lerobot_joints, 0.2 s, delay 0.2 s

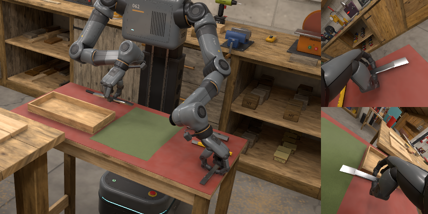R joints 25 23 -65 121 -5 -108 86, 433 -7 61, 0 -1 -100, 96 -29 0, 6, tips 16 29 107, 25 58 109, 6 45 64, -13 42 57. L joints 38 41 -33 57 19 -90 108, 623 504 -1, 2 -1 -100, 11 -99 1, 5, tips 17 -31 107, 25 -60 109, 6 -45 64, -13 -42 57. Torso joints 686. Base. Camera 1792 703 803, -84 -30 -44, -38 92 10
{"right_j1.pos": 25.2, "right_j2.pos": 23.0, "right_j3.pos": -64.6, "right_j4.pos": 120.9, "right_j5.pos": -5.3, "right_j6.pos": -107.9, "right_j7.pos": 85.8, "right_grip.pos": 6, "right_thumb_x.pos": 16.4, "right_thumb_y.pos": 29.4, "right_thumb_z.pos": 107.5, "right_index_x.pos": 24.9, "right_index_y.pos": 58.0, "right_index_z.pos": 109.5, "right_middle_x.pos": 5.6, "right_middle_y.pos": 44.9, "right_middle_z.pos": 63.5, "right_ring_x.pos": -13.5, "right_ring_y.pos": 41.9, "right_ring_z.pos": 56.8, "left_j1.pos": 37.5, "left_j2.pos": 41.0, "left_j3.pos": -32.8, "left_j4.pos": 56.8, "left_j5.pos": 18.9, "left_j6.pos": -90.3, "left_j7.pos": 108.3, "left_grip.pos": 5, "left_thumb_x.pos": 17.2, "left_thumb_y.pos": -30.6, "left_thumb_z.pos": 107.2, "left_index_x.pos": 25.1, "left_index_y.pos": -59.6, "left_index_z.pos": 108.7, "left_middle_x.pos": 5.6, "left_middle_y.pos": -44.9, "left_middle_z.pos": 63.8, "left_ring_x.pos": -13.5, "left_ring_y.pos": -42.2, "left_ring_z.pos": 56.7, "t1.pos": 686.2, "forward.pos": 0.0, "left.pos": 0.0, "turn_left.pos": 0.0}

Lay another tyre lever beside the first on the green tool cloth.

{"right_j1.pos": 35.6, "right_j2.pos": 7.0, "right_j3.pos": -65.7, "right_j4.pos": 100.6, "right_j5.pos": -3.0, "right_j6.pos": -107.2, "right_j7.pos": 89.8, "right_grip.pos": 0, "right_thumb_x.pos": 17.7, "right_thumb_y.pos": 35.2, "right_thumb_z.pos": 104.6, "right_index_x.pos": 24.0, "right_index_y.pos": 50.3, "right_index_z.pos": 105.2, "right_middle_x.pos": 5.6, "right_middle_y.pos": 45.0, "right_middle_z.pos": 63.6, "right_ring_x.pos": -13.4, "right_ring_y.pos": 42.0, "right_ring_z.pos": 56.7, "left_j1.pos": 37.5, "left_j2.pos": 41.0, "left_j3.pos": -32.8, "left_j4.pos": 56.8, "left_j5.pos": 19.0, "left_j6.pos": -90.3, "left_j7.pos": 108.2, "left_grip.pos": 0, "left_thumb_x.pos": 18.5, "left_thumb_y.pos": -37.2, "left_thumb_z.pos": 105.0, "left_index_x.pos": 25.1, "left_index_y.pos": -52.9, "left_index_z.pos": 105.2, "left_middle_x.pos": 5.6, "left_middle_y.pos": -45.0, "left_middle_z.pos": 63.8, "left_ring_x.pos": -13.3, "left_ring_y.pos": -41.5, "left_ring_z.pos": 57.1, "t1.pos": 685.9, "forward.pos": 0.0, "left.pos": 0.0, "turn_left.pos": 0.0}
